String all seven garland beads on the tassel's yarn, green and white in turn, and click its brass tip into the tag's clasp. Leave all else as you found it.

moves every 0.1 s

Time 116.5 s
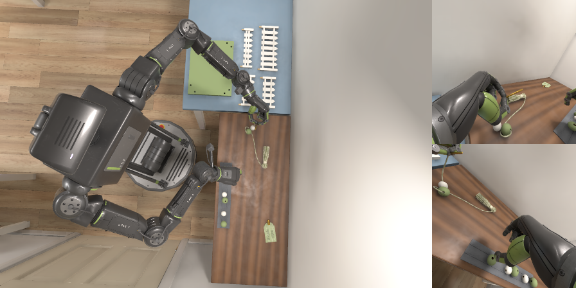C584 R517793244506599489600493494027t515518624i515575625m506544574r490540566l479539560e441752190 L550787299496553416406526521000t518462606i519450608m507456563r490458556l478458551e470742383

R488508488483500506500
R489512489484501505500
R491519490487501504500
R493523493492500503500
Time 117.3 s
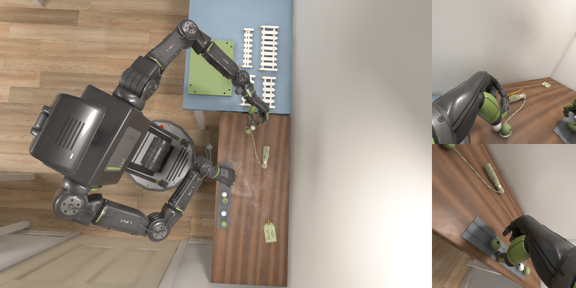C584 R512806239498594466600500494027t515518624i515575625m506544574r490540566l479539560e443753194 L550787299496553416406526521000t518462606i519450608m507456563r490458556l478458551e470742383

hold
hold
hold
R498504499t500505500i500496500
R498508499
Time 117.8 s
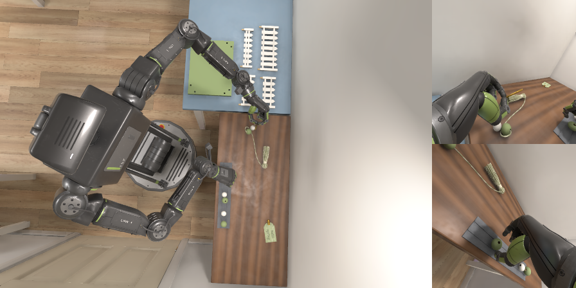C584 R512808239498594466600500495024t515520624i515573625m506544574r490540566l479539560e443754194 L550787299496553416406526521000t518462606i519450608m507456563r490458556l478458551e470742383

R498508500t500505500i500496500
R499506500t500504500i500496500
R499503500t500504500
Rt500504500i500496500
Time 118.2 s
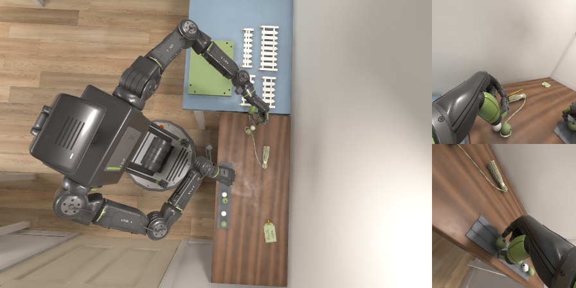C584 R512810239498594466600500494017t515525624i515569625m506544574r490540566l479539560e442755195 L550787299496553416406526521000t518462606i519450608m507456563r490458556l478458551e470742383

Rt500504500i500496500
Rt500499500
Rt500503499i500498499r500500499
Rt501508498i501494499m500500497r500500497l500500498
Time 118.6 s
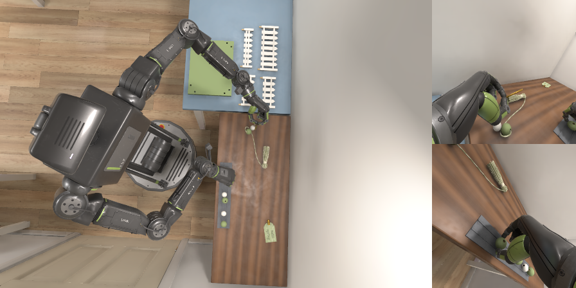C584 R512810239498594466600500494015t515526624i515568625m506544574r490540566l479539560e442755195 L550787299496553416406526521000t518462606i519450608m507456563r490458556l478458551e470742383

Ri501495499l501500497
Ri501494499m500500497r500500497
Rm500500497r500500497l501500497
Rm500500497r500500497
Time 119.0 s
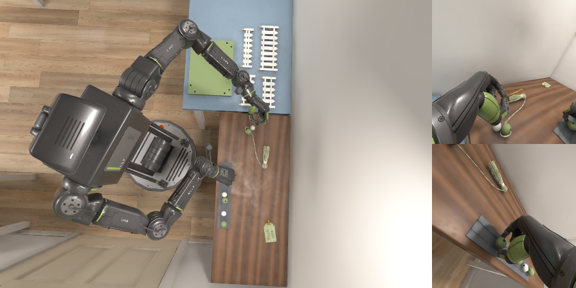C584 R512810239498594466600500494014t515527624i515568625m507544570r490540562l479539556e442755195 L550787299496553416406526521000t518462606i519450608m507456563r490458556l478458551e470742383

R499497499m500500497r500500497l500500498
R499488499e504493498
R499478500501500500500m500500497r500501498l500501498e506489496
R501472503504500499500
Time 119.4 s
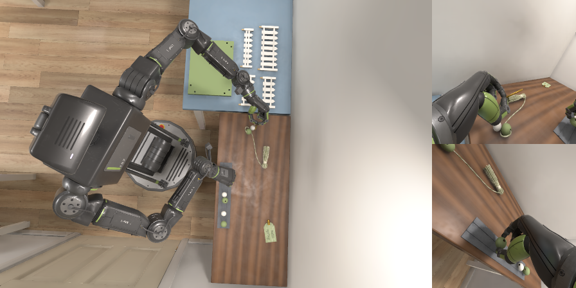C584 R512804239499595467600500495014t515527624i515568625m507544566r490540559l479540554e443752193 L550787299496553416406526521000t518462606i519450608m507456563r490458556l478458551e470742383

R503471506507500497500
R505476510511500494500
R508481513514500492500m500500499r500501499l500501499
R509484515516501492500
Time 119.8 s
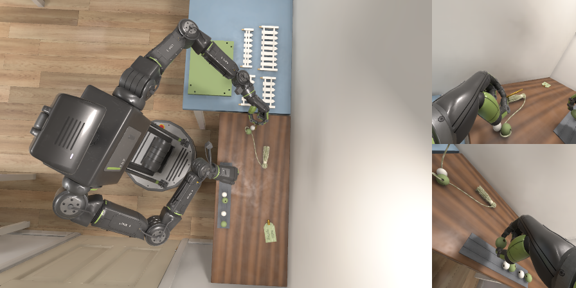C584 R516794245508599485599491493014t515527624i515568625m507544565r490541558l479541553e442752191 L550787299496553416406526521000t518462606i519450608m507456563r490458556l478458551e470742384

R509486515516501492500
R509487515516500492500r499502499
R508487515516500492500e495505499
R508487515516500492500
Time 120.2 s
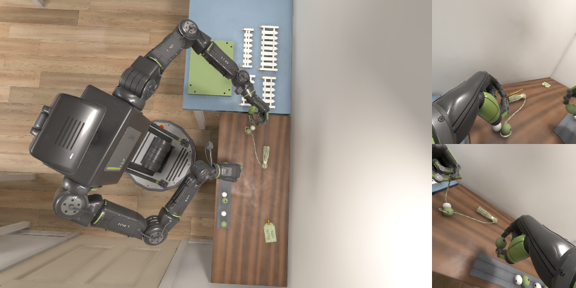C584 R521789253519598509598482489014t515527624i515568625m507544565r490543557l478541552e440754190 L550787299496553416406526521000t518462606i519450608m507456563r490458556l478458551e470742383

R509487515516500491500
R508488515516500492500
R509487515516501492500
R509488515516501492500
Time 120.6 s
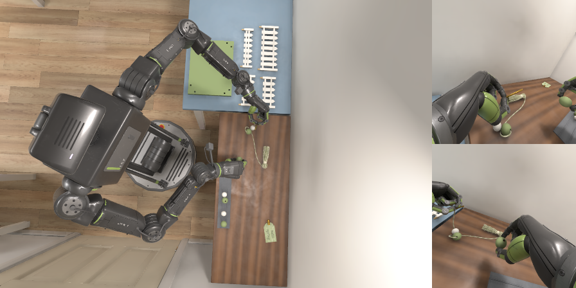C584 R526783260531590532595473483014t515527624i515568625m507544565r490543557l478541552e437759192 L550787299496553416406526521000t518462606i519450608m507456563r490458556l478458551e470742383

R508488515516500491500
R509488515516500491500e495511509
R509488515516500492500
R509488516516501492500
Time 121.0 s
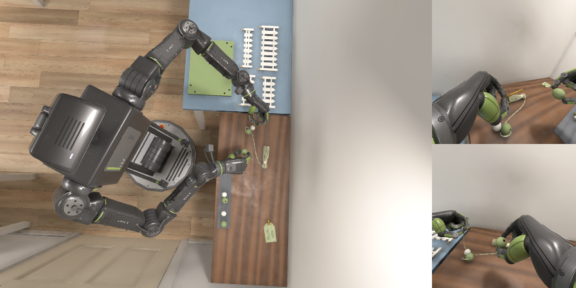C584 R531778268541575552591467475014t515527624i515568625m507544565r490543557l478541552e435764195 L550787299496553416406526521000t518462606i519450608m507456563r490458556l478458551e470742383

R509488516516501492500 L498499499
R509489516516500491500 L496498494
R509490516515500492500e497510520 L495498489
R508496517512501494500e502505518 L495497487
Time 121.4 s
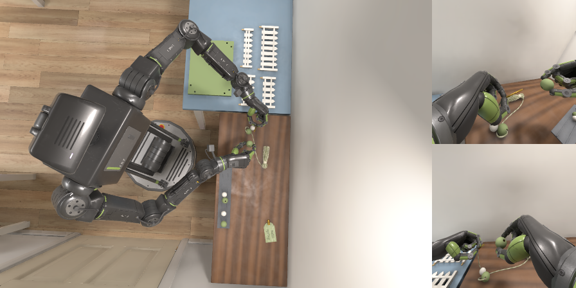C584 R536773276549556567587464466014t515527624i515568625m507544565r490543557l478541552e432770204 L549787296496553416406526521000t518462606i519450608m507456563r490458556l478458551e471742383

R507502516507501496500e504502516 L496497489
R503502510503500498500 L497498493
hold
hold
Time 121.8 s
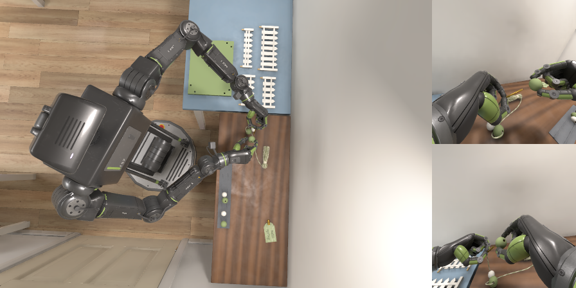C584 R538774280551551569586463464014t515527624i515568625m507544565r490543557l478541552e433770208 L548786294496553416406526521000t518462606i519450608m507456563r490458556l478458551e471743383

hold
R499499499
hold
hold
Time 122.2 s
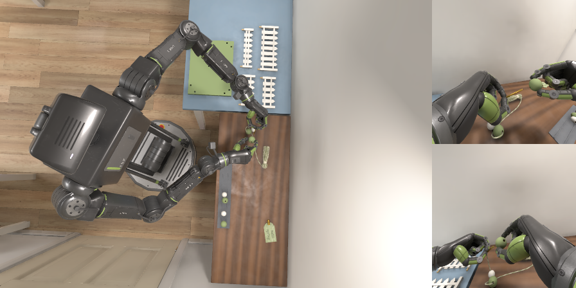C584 R538774280551551569586463464014t515527624i515568625m507544565r490543557l478541552e433770208 L548786294496553416406526521000t518462606i519450608m507456563r490458556l478458551e471743383

hold
hold
L496494495505499499500
L493490491509497498500
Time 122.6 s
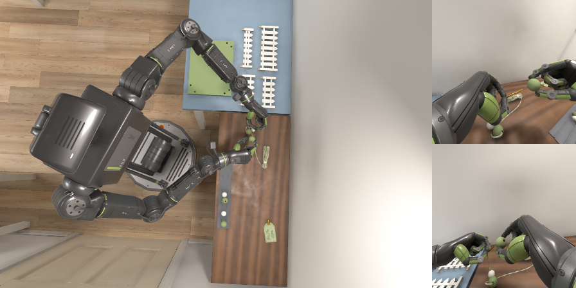C584 R538774280551552569586463464014t515527624i515568625m507544565r490543557l478541552e433770208 L548785292497557418406525521000t518462606i519450608m507456563r490458556l478458551e472741383

L494489491507498498500
L495492492
L496493493
L495493493
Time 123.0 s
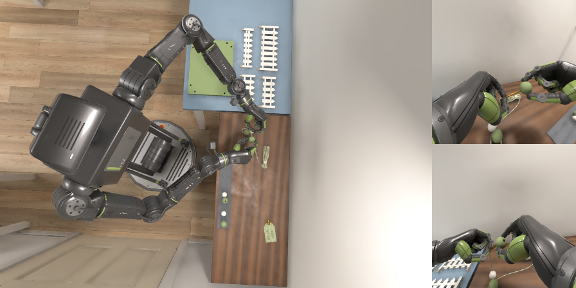C584 R538774280551552569586463464014t515527624i515568625m507544565r490543557l478541552e433770208 L546782289499561421406525521000t518462606i519450608m507456563r490458556l478458551e474735384

L495492493
L495493492
L496493492
L496493493
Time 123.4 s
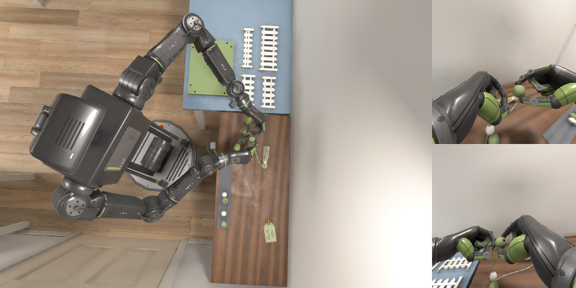C584 R538774280551551569586463464014t515527624i515568625m507544565r490543557l478541552e433770208 L544780286498561421406525521000t518462606i519450608m507456563r490458556l478458551e476733384

L497495495
hold
hold
hold
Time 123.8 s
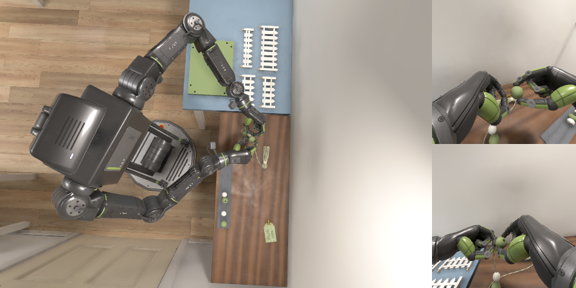C584 R538774280551552569586463464014t515527624i515568625m507544565r490543557l478541552e433770208 L544779285498561421406525521000t518462606i519450608m507456563r490458556l478458551e476732384

hold
hold
hold
hold
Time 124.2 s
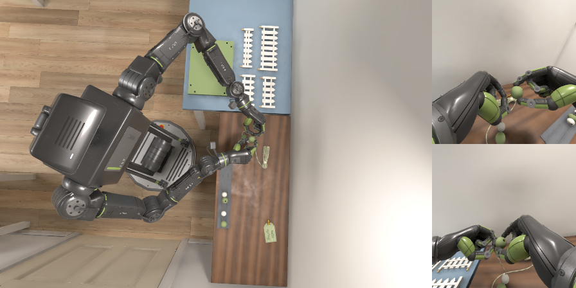C584 R538774280551551569586463464014t515527624i515568625m507544565r490543557l478541552e433770208 L544779285498561421406525521000t518462606i519450608m507456563r490458556l478458551e476732384

hold
hold
hold
Rt500504499i501495499
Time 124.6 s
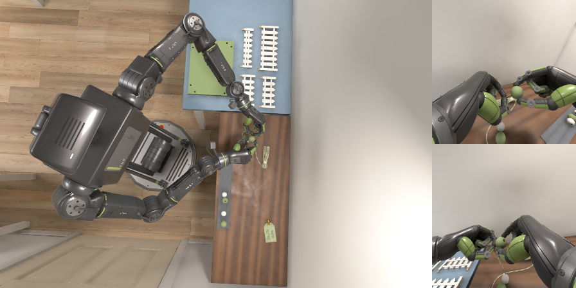C584 R538774280551552569586463464014t515527624i515568625m507544565r490543557l478541552e433770208 L544779285498561421406525521000t518462606i519450608m507456563r490458556l478458551e476732384

Rt500501500i500498500
Rt500499500i500501500e503497498
Rt500497500i500503500
Rt500497500i500504500
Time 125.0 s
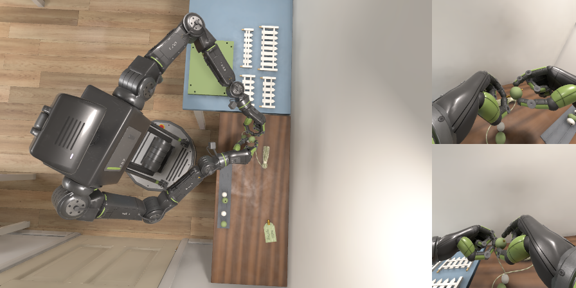C584 R538774280551551569586463464017t515525624i515570625m507544565r490543557l478541552e434770207 L544779285498561421406525521000t518462606i519450608m507456563r490458556l478458551e476732384

Rt500497500i500503500m500500502r500499502l500500501
Rt500498500m500499505r500500503l500499504
Rt500498500m500500506r500498505
Rm500500506r500500504
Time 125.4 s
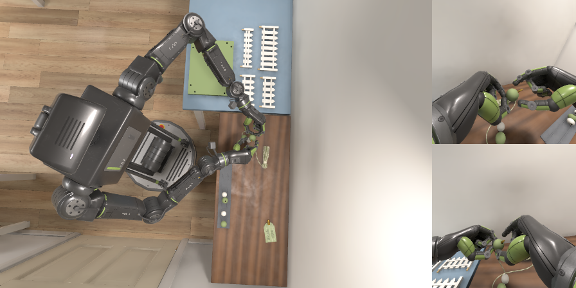C584 R538774280551552569586463464021t515522624i515572625m507544570r490541561l478540556e434770207 L544779285498561421406525521000t518462606i519450608m507456563r490458556l478458551e476732384

Rm500500504r500500503l500500502
R498498498m500500503r500500502
R494494493r500500502l501500502e500496489
R490489487e499494481
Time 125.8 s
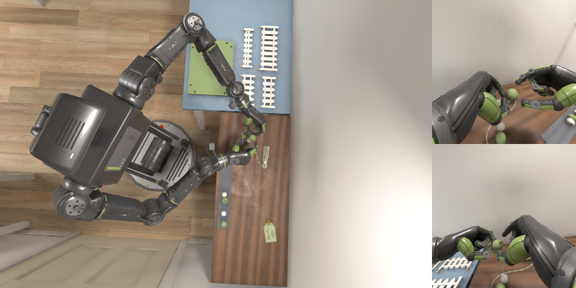C584 R537772278551552569586463464021t515522624i515572625m507544574r490541564l478540558e434769205 L544779285498561421406525521000t518462606i519450608m507456563r490458556l478458551e476732384

R488487484r500500501e497495480
R489488486r500499501l500499501e496496484
R493493492e498498491
Rr500499501e500499498
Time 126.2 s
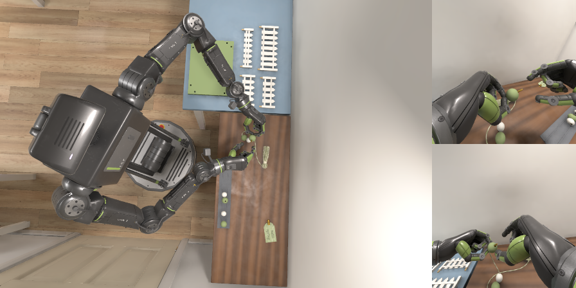C584 R533769273551551569586463464021t515522624i515572625m507544574r490541565l478539559e432768198 L544779285498561421406525521000t518462606i519450608m507456563r490458556l478458551e476732384

Rl501500501
hold
hold
R499506491499496504500t500509500i500491500 L497505495
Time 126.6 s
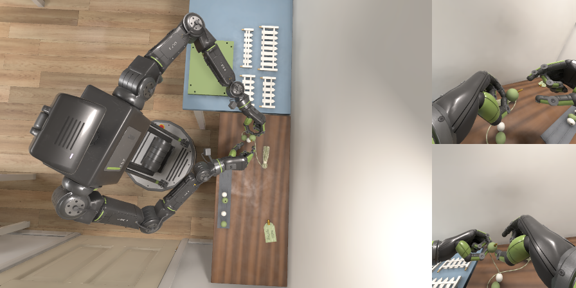C584 R533769273550552569586464465021t515522624i515572625m507544574r490540566l479539560e432768198 L544780285499561421406525521000t518462606i519450608m507456563r490458556l478458551e476732384

R500513483497493507500t500503500i500497500l500500499 L495511490
R502517481496492509500t501507499i501493499m500500497r500500497l500500497 L495513487
R503518485496492509500t500504500i500495500m499500501r501500500l501500500 L495514487
R504515495498495505500t500503500i500496500r500500501l500500501 L496513489
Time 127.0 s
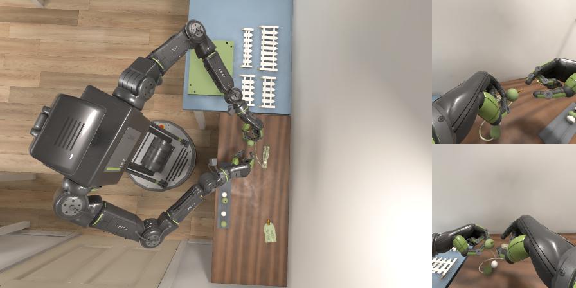C584 R535778266535561571593473477009t515530624i516564625m506543573r490540565l479539559e436757187 L543786279498561421406525521000t518462606i519450608m507456563r490458556l478458551e477738381

R504510505499498502500t500502500i500498500m500500502 L496512492t502490495i502507496r500499500
R501504507i500498500 L496506495
Rt500506498i500494498m500500497r500500498l500500498
Rt500501500i500499500m500500499r501500500l501500500
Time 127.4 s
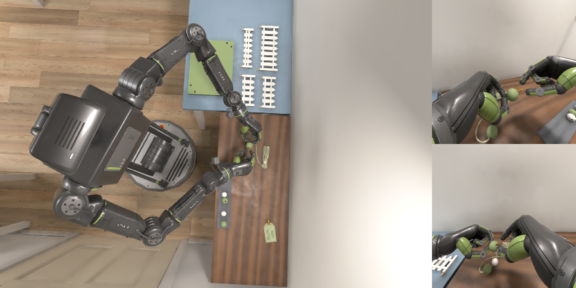C584 R535780268534562571594474478003t515533623i516559624m506544573r490540565l478539559e438756189 L542789278498561421406525521000t518462606i519449608m507456563r490457556l478458551e477742379

R499499499t500504499i500496499m500500499r500500499l501500499
Rt500498501i500502501m500500502r500500501l500500501
Rt500503500i500497499m500500499r499500499l500500499
Rt500499500i500501500m500500501r500500501l500500501
Rt500498501i500503501
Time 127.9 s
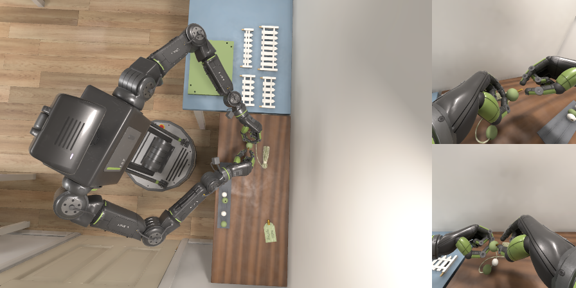C584 R536780268534562571594474478002t515534623i516558624m506543573r490540565l479539559e438756189 L542789278498561421406525521000t518462606i519449608m507456563r490457556l478458551e477742379

R499499500t500502501i500499501
R500503505500499500500i500498501
R501507509501499501500t500505500i500495500
R501506507t499505500i500495500 L499499500
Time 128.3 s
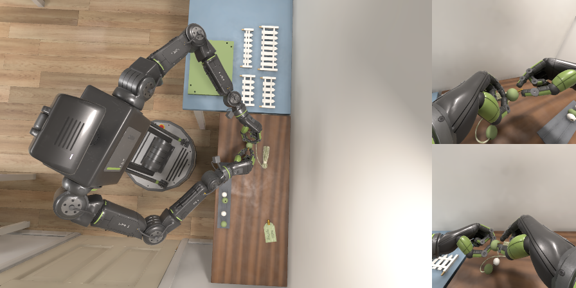C584 R536782270533562572594475479000t515536624i516557626m506543574r490540566l479539560e439756191 L542789278498561421406525521000t518462606i519449608m507456563r490457556l478458551e477742379

Rt500505500i501495500
Rt500504500i501495500
Rt500502499i500497499
Rt500502499i500496498m500500498r500500498l500500498 Lt501492496i501506496m500499500
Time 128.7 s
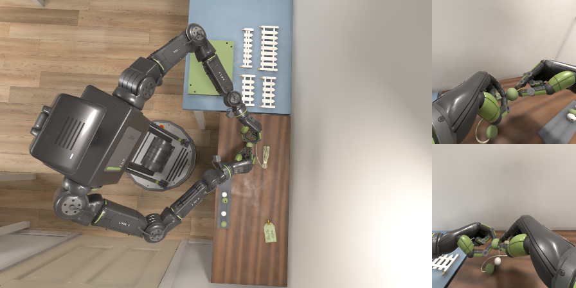C584 R536783271532561572594475479000t515539625i516554626m506543574r490540566l479539560e439757192 L542789278498561421406525521000t518461606i519449608m507456563r490457556l478458551e477742379

Rt501505498i501494498m500500497r500500497 Lt501495497i501504497
Rt501505499i501496499m500500497l501500497 Lt501496498i501503498
Rm500500497r500501498l501501498
Ri500497499r500501498
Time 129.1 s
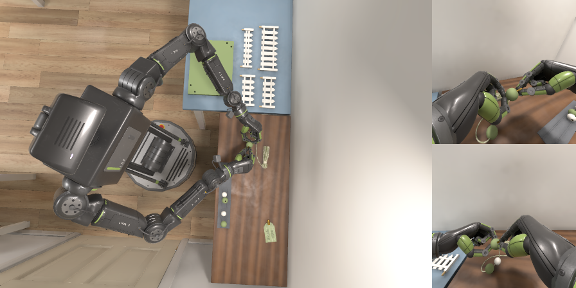C584 R536783271532561572594475479000t515541624i517551625m506544570r490540563l479539557e439757192 L542789278499561421406525521000t518462606i520448608m507455563r490457556l478458551e477742379

hold
hold
hold
hold
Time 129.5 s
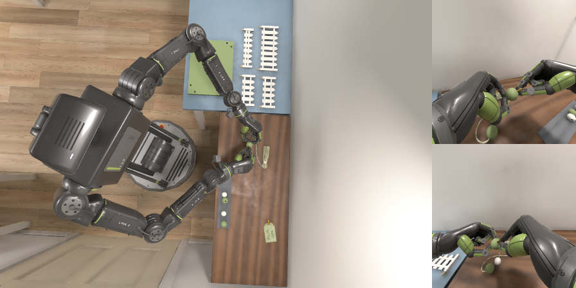C584 R536783271532561572594475479000t515541624i517551625m506544569r490541562l479540556e439757192 L542789278498561421406525521000t518462606i520448609m507455563r490457556l478458551e477742379

hold
hold
Rt501500500i500500499m500500501r500500501
Rt500495500i499506500m500500503r500500502l500500502
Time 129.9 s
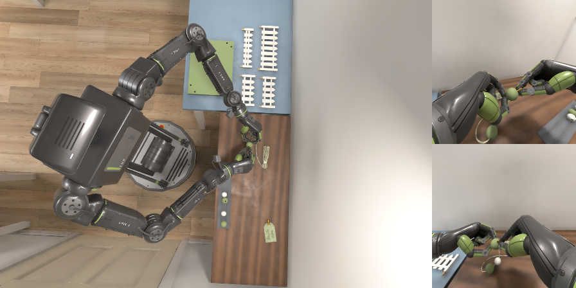C584 R536783271532561572594475479000t515541624i517551625m506543570r490541562l479540556e439757192 L542789278498561421406525521000t518462606i520448609m507455563r490457556l478458551e477742379

Rt500491500i499510500m500500505r500499503l500499503
Rt500491500r500499503
Rt500493500
Rt500498500l500500501
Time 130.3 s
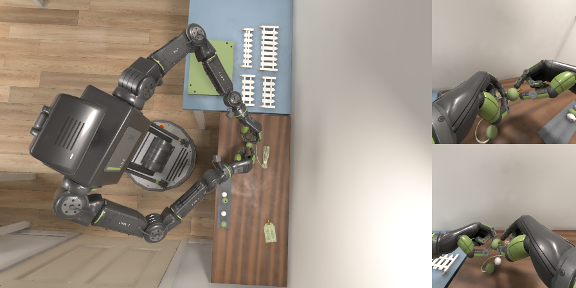C584 R536783271532561572594475479005t515532624i516560625m506544574r491540566l479539559e439757192 L542789278498561421406525521000t519462606i520448609m507455563r490457556l478458551e477742379

hold
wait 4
R498498499
R497495495
R495493492
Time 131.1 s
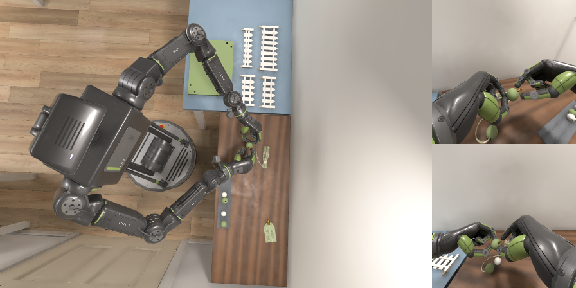C584 R536782270532561572594475479006t515532624i516561625m506544575r491540566l479539560e439756191 L542789278498561421406525521000t519462606i520448609m507455563r490457556l478458551e477742379

R496494494
hold
hold
hold
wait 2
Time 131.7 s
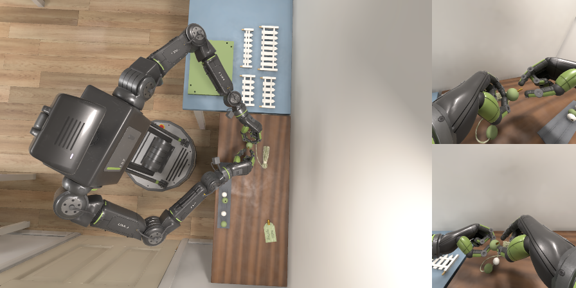C584 R535781269532561572594475479006t515532624i516561625m506544575r491540566l479539560e438756189 L542789278498561421406525521000t519462606i520448609m507455563r490457556l478458551e477742379

R500500505495501500500t500505500i500497500e507495505
R501501511491503501500
R501499509493503501500t500505500i500497500
Rt500504500i500496500
